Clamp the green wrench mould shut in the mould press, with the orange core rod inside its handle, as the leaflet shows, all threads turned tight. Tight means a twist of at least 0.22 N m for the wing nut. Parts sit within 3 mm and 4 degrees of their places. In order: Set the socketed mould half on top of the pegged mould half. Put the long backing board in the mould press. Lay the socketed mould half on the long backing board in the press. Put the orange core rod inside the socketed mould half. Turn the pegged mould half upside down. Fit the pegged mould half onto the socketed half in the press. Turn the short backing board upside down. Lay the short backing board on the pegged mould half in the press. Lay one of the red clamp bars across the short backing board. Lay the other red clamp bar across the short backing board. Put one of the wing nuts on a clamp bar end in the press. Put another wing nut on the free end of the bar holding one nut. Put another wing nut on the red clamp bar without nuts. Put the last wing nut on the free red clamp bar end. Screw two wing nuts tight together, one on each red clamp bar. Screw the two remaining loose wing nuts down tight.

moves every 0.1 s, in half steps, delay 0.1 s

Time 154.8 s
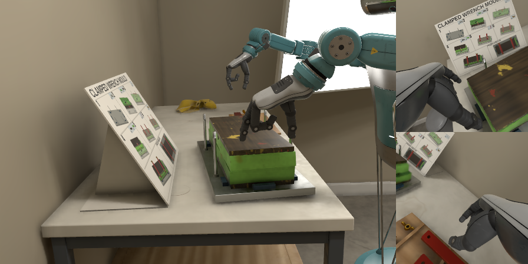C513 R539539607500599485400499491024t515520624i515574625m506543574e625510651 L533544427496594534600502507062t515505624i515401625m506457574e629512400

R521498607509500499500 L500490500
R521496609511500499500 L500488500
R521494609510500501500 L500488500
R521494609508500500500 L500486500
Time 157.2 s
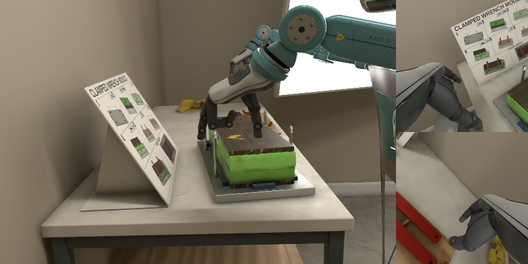C513 R545537637500600500400500497024t515520624i515574625m506543574e636510630 L509537403499594534600501499062t515505624i515401625m506457574e604511373

B520559482
B519556483
B516550485
B514543487
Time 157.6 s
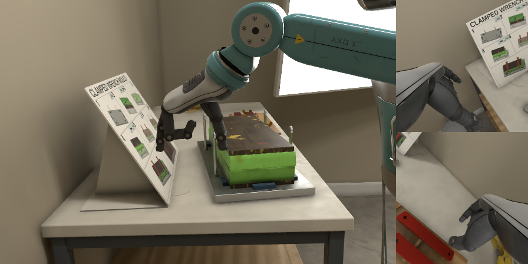C513 R540537620500600500400500502024t515520624i515574625m506543574e631510607 L491537388501594534600501494062t515505624i515401625m506457574e585511352

B512535490
B509526492
B505516495
B501507498
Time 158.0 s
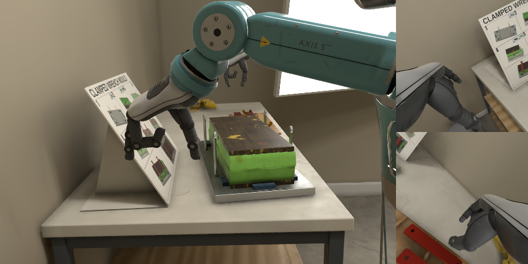C513 R537537610500600500400500505024t515520624i515574625m506543574e627510593 L481538380502594534600501491062t515505624i515401625m506457574e572511340

hold
hold
hold
hold
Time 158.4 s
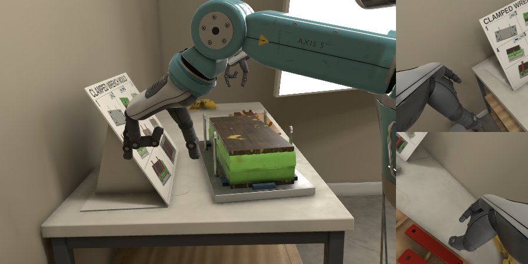C513 R538537610500600500400500506024t515520624i515574625m506543574e627510592 L481537380502594534600502491062t515505624i515401625m506457574e571511338

hold
hold
R502532513
R506564527
R508578534
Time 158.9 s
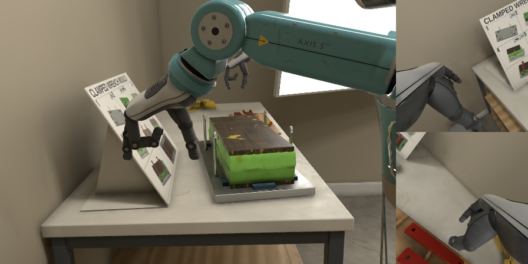C513 R538542612500600500400500505024t515520624i515574625m506543574e627511592 L481537379502594534600502491062t515505624i515401625m506457574e571511338

R506576533
R505574531
R506570529
R505544518
